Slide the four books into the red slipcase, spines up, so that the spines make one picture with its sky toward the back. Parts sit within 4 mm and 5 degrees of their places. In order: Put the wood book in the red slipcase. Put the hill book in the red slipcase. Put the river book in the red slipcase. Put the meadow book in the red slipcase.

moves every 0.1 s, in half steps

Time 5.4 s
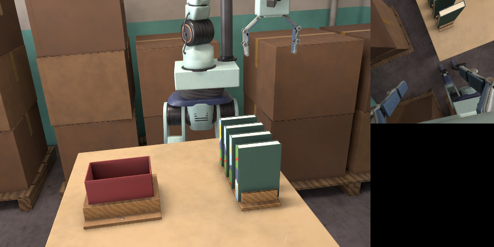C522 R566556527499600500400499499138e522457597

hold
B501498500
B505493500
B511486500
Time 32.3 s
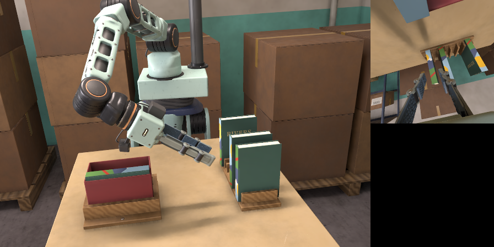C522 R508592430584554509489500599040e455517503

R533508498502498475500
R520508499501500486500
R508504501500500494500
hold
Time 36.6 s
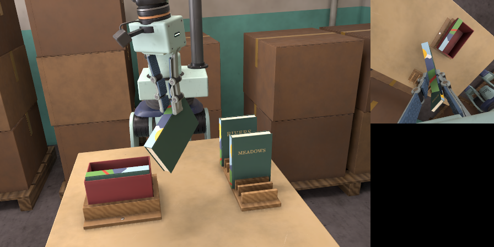C522 R488559430506599508414501552021e480493512

R474494501484430506500
R476494502483430504500
R473494502481430503500
R471492503482432500500
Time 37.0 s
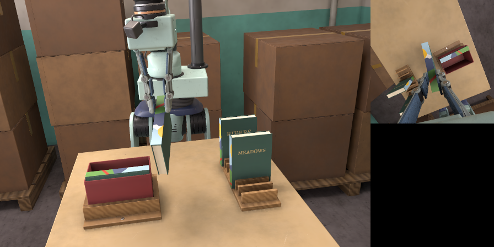C522 R482559431501600496400501500021e477483520

R467494502480432496500
R464494501479432494500
R462494501479434491500
R457494502481434490500
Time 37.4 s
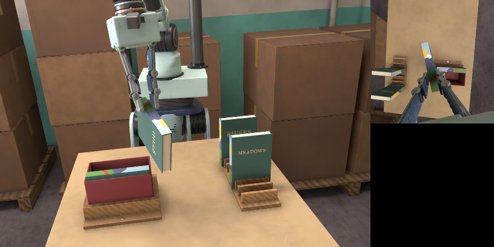C522 R475558431511598484413501450021e467476529

R450496503482432489500
R444496503485432489500
R441500505491432492500
R441504505495430494500
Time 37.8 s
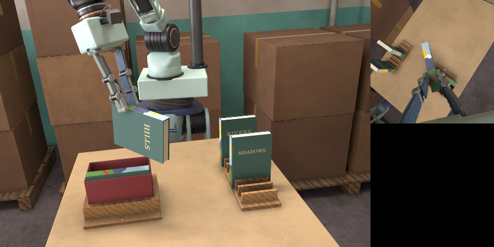C522 R465558432526595483444501417021e453479529

R439506505496430495500
R439508505496434498500
R449512504497444500500
R459516504497456500500
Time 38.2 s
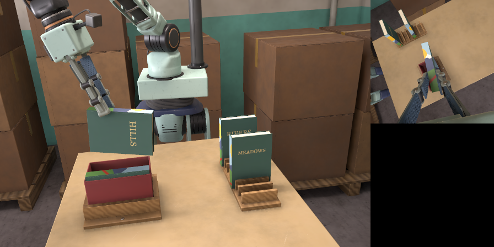C522 R450560433533594499496500400021e444493520

R471518503497468500500
R479518502500480500500
R490514501500492500500
R497514500
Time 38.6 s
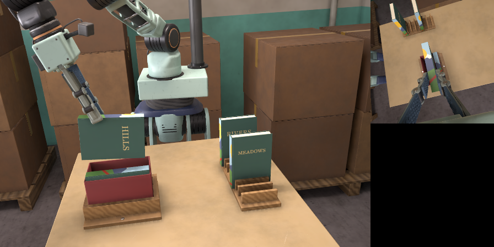C522 R446564434533594505513500401021e442500516

R500508500
R500504500
hold
hold
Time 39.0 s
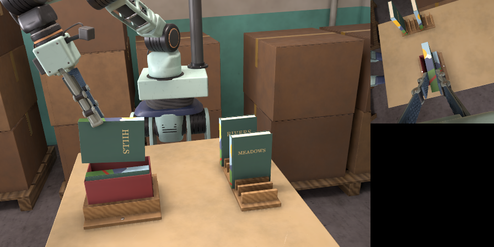C522 R445565434533594504513500401021e442500516

hold
hold
R503506503
R505516503501498502500
R504518502
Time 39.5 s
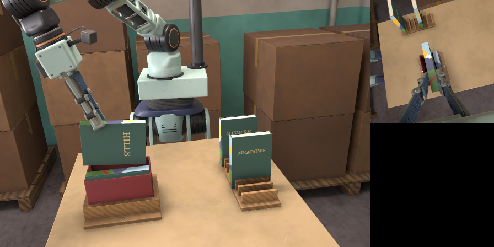C522 R446568434532595505514501401021e442499516

R501516502
R498516501
R500514500
R506510500
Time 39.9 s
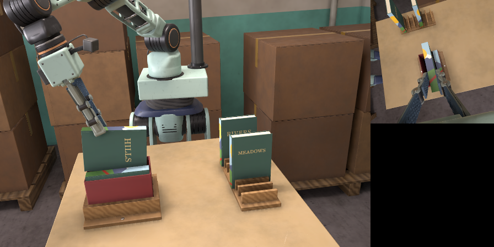C522 R446571434532595505514501401021e441500516

R510506502
R504508502500500497500
R497512500500500494500
R490520498501502492500
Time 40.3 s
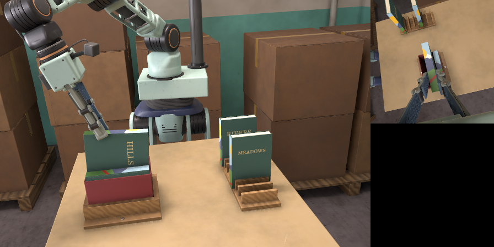C522 R447574434535594505514501401021e441501516

R489526499502502490500
R489534499501500492500
R490542498499500493500
R495548497
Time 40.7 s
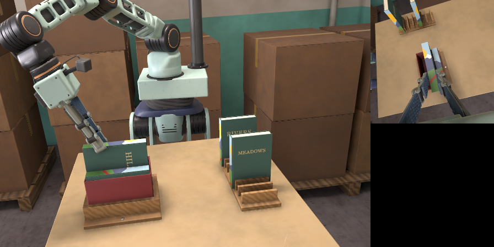C522 R445583434540591506513500401021e437507514

R497548497502500499500
R499540496
R499530496
R499522498
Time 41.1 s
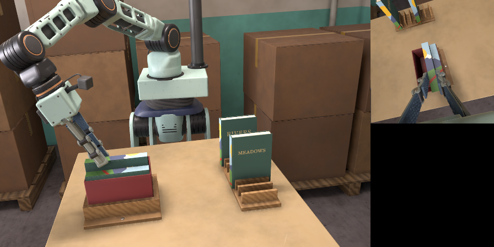C522 R445591433540591506513501401021e436512512

R499516498
R499510498
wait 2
R498500501
hold
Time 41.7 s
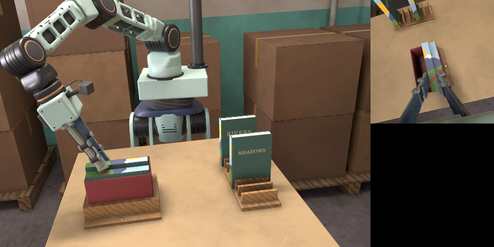C522 R445593433540591506514501401021e436513512

hold
R498500501500500500510
hold
hold
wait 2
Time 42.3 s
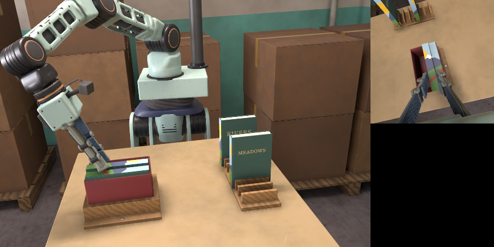C522 R445593433540591506514501401027e436512512

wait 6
R502502499
hold
R503502500
hold
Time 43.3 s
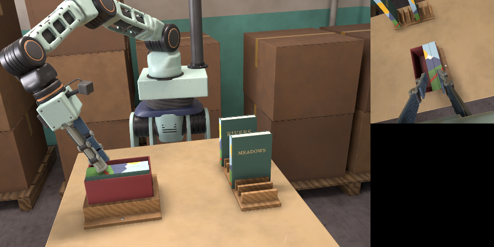C522 R444593433540591506513500401032e436512512

hold
hold
R504500502501504502508
R508496504501510504500
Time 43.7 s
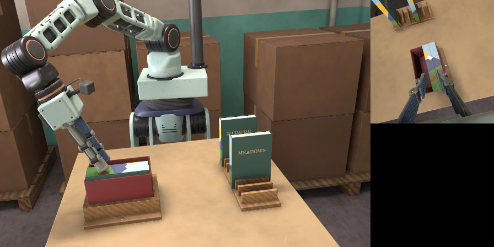C522 R445593433540592505511501401034e436511512

R510492505499518508500
R509488508500528513500
R512486511503542519500
R513488512505550525500
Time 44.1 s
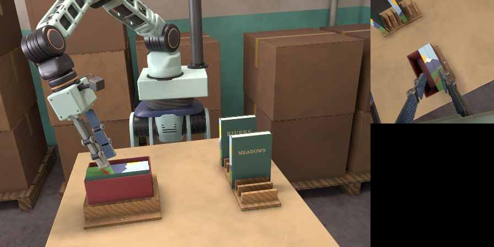C522 R448591435529596497485502401040e439499518

R513488515508556528500
R511490517510562528500
R511494517515566527500
R513496518516564525500
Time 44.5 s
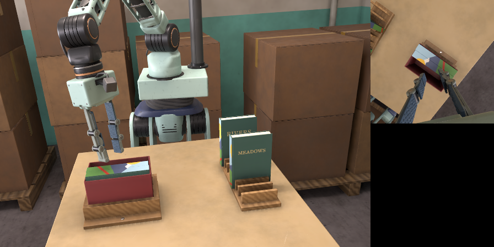C522 R450589439507600497441502419040e453487521

R512498521519564523500
R514498525522564520500
R518500527527564516500
R520502527529564515500
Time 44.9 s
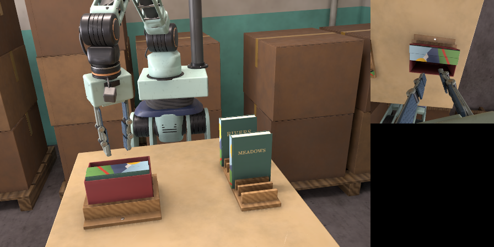C522 R453588444495599514410502457040e465488517

R526504531532564513500
R531504534532562507500
R535506536532562504500
R540506537534562500500
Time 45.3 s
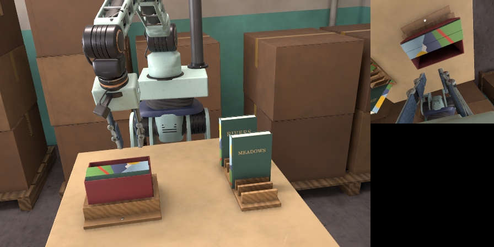C522 R461589451503592538400501504040e470498509

R548506538533562496500
R552506540532564491500
R558506540531564487500
R565506539531562484500
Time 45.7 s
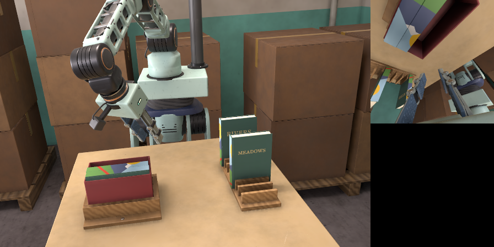C522 R473591460531580551414501551040e466505505

R572506539530562480500
R572506536526562475500
R574504534522562473500
R575504533519562473500
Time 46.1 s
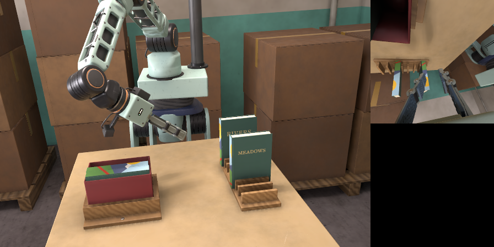C522 R490592468566562542446501584040e460501509

R573504530515558474500
R569504526512552474500
R557504520507542478500
R545506517504532483500
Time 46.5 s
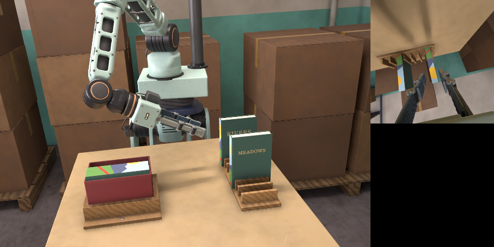C522 R504593473587546518480500598040e455494514

R532504513502520490500
R521502509500512494500
R508502504
hold
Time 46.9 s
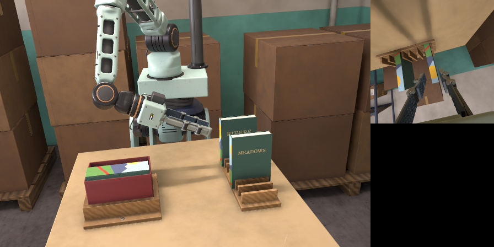C522 R507594475590542511488500599040e454493516

hold
hold
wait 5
R504502502500500500497
R513504502500500500495
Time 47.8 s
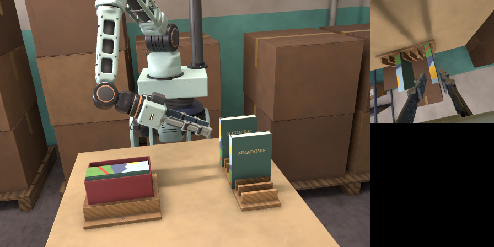C522 R508594475590542511488500599035e454493516

R522508505
R531512505
R534516506
R532514504500500503500
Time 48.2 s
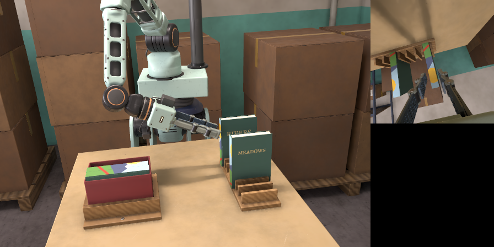C522 R515597476590542511487500599035e456494515

R524510503
R515506503
R507504502
R503502500
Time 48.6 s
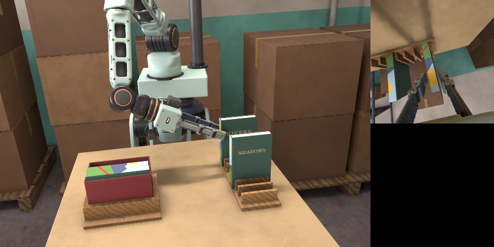C522 R518598476589543511487500599035e457494514

hold
R499500498500500500465
hold
R500500500
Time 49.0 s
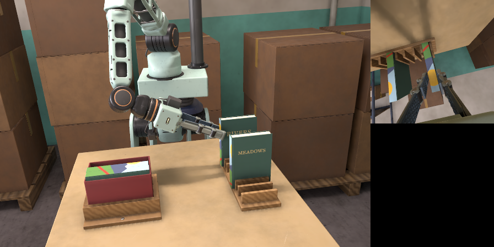C522 R518598476589543511487500599022e457494514

hold
hold
hold
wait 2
R497494500
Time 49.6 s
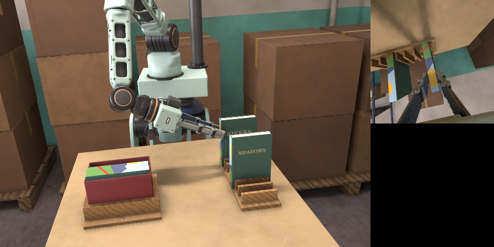C522 R518598476589543511487500599021e457494514

R492484499
R479468497500500503500
R468452496499500508500
R455434493497500515500
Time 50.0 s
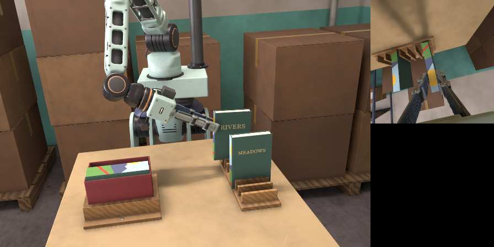C522 R512590476587549511488500599021e458488518

R447420490497500521500
R439412486496500532500
R434410480495500541500
R431414474495502549500
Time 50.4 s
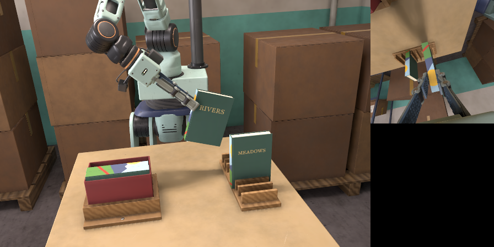C522 R498571472570571508488500599021e465473534

R429424469496506554500
R427436457495510559500
R428452449495512562500
R427470439495510565500
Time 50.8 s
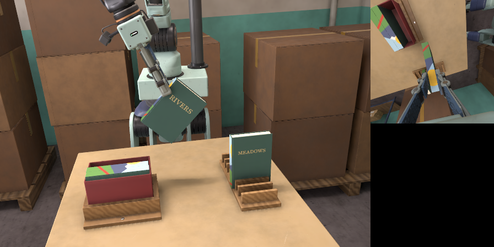C522 R481558463530595502496499600021e474466543

R426486431495506565500
R429500429495498565500
R436510431494490560500
R448518439494486552500
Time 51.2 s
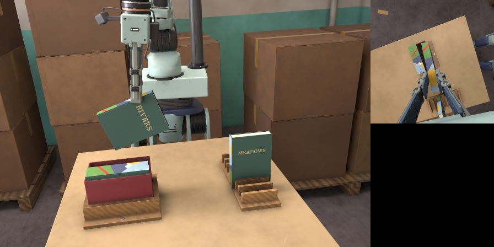C522 R466558448484599499493500600021e483471535

R461522451495486541500
R473524465495490528500
R483526480497494515500
R492522491499496508500
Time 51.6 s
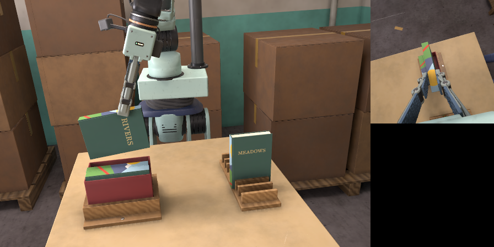C522 R461563442466594495487500599021e488475530

R497516497
R500510500
hold
R500502500
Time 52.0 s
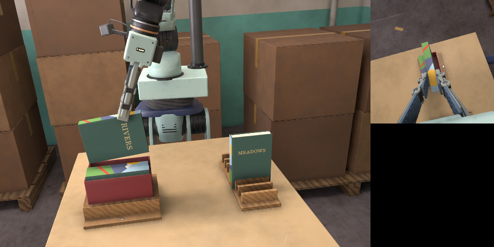C522 R461565441466594495487500599021e489476529

hold
hold
hold
R500504503
R500512503
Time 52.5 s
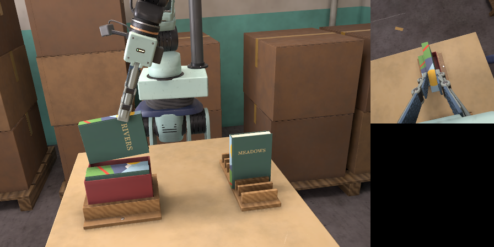C522 R461566441466594495486500599021e489476529

R500516500
R500516500
R498516501
R498514501
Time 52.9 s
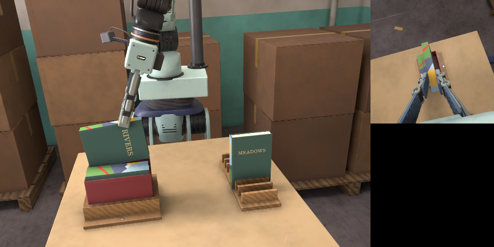C522 R461570442466594495486500599021e489477528

R494510500
R492506499
R497508500500500503500
R503512500500500506500
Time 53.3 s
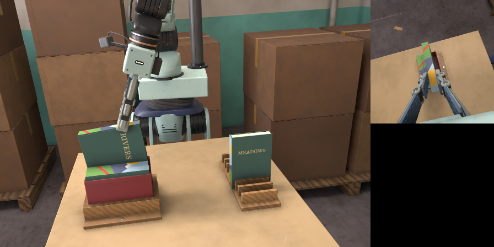C522 R460572441465594495486500599021e489478527

R508520501499500508500
R508526501498500510500
R508536501498500510500
R507542499498500507500
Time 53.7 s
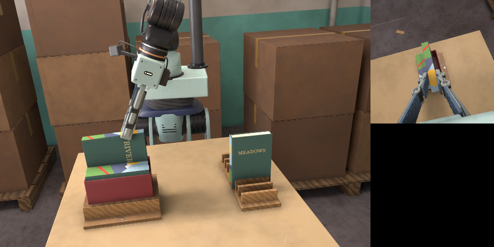C522 R462578441459591494486500599021e493480526

R504548499
R502546496500500503500
R502540496
R500530497
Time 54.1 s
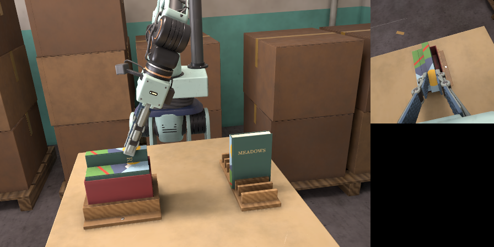C522 R462589441457590494486500599021e496484522

R500522497
R500516500
R500508500
R500504500
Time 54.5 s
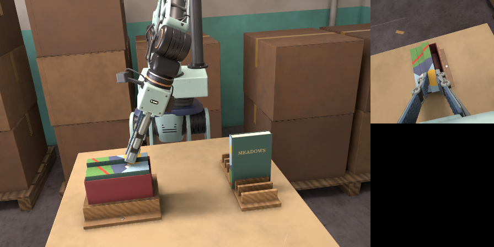C522 R462593440457590494486500599021e496486520

hold
hold
R499502498500500500510
hold
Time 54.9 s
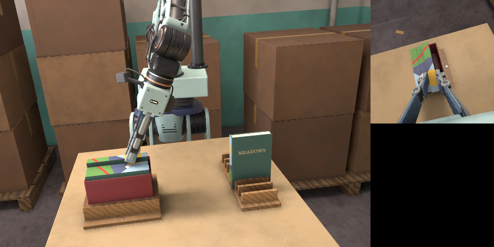C522 R462593440457590494486500599022e496486520

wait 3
R500504500
hold
hold
R506500500502500496508
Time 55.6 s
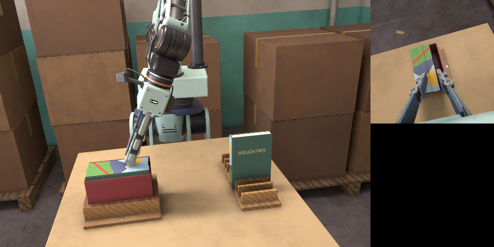C522 R462592440457590493486501599031e496486520

R514496501502500490500
R525490502503500482500
R534486503505502472500
R542486503506502458500
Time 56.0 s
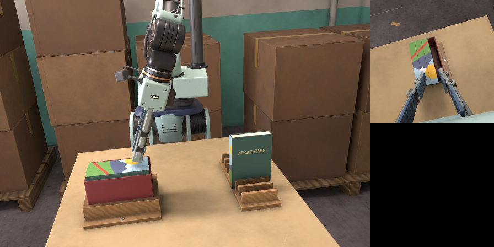C522 R467591441470595496487500599040e491484521

R551488504507502447500
R556490505508502438500
R562494505510500431500
R564502504510500428500
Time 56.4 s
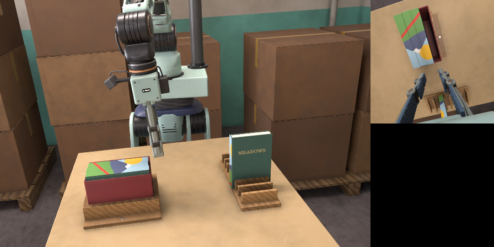C522 R480589442513599502488500599040e475484520

R566506504509502427500
R572508505509502427500e407552474
R575508508509500427500e412566470
R572510507507500431500
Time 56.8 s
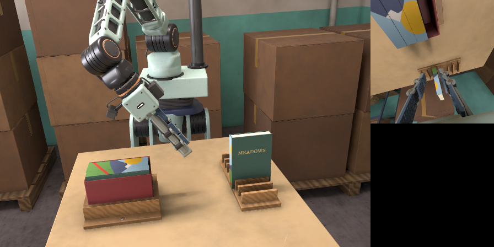C522 R495591443561578508488499599040e457494514

R570510509507500437500
R557508509506500448500
R546508508505500459500
R531506505502500475500
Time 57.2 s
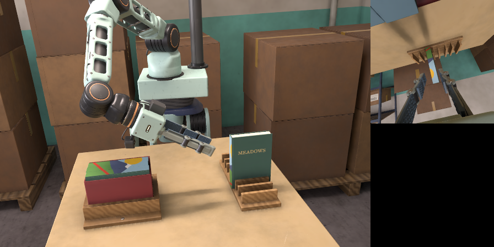C522 R508593445587548511488500599040e446509509

R520506504501500486500
R510502502502500493500
hold
hold
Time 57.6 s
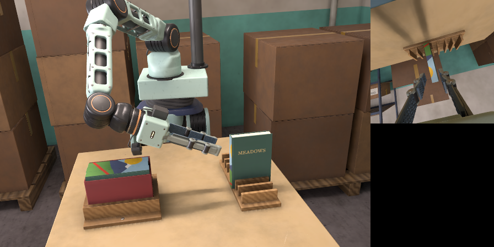C522 R511594445590542511488500599040e445513508

hold
R504504502500500500497
R513508502
R524512503498500501496
R529514504
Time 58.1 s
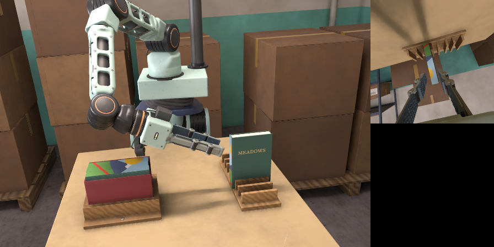C522 R514595445590542511487500599035e446513507

R532514504
R532516504501500502500
R525512505
R515508503
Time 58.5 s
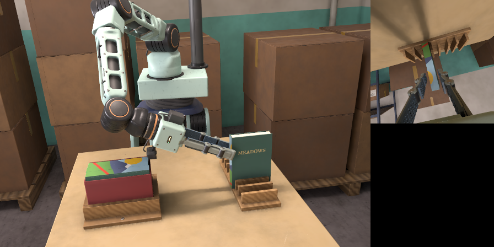C522 R520598446590543512487500599035e449513506

R506504500
R503502500
R501500502498500501465
hold
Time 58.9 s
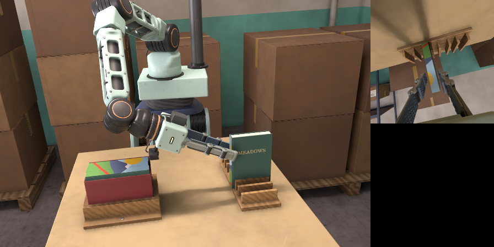C522 R521599447589543511487500599035e449513506

R499498498500500500500
R499500498
hold
hold
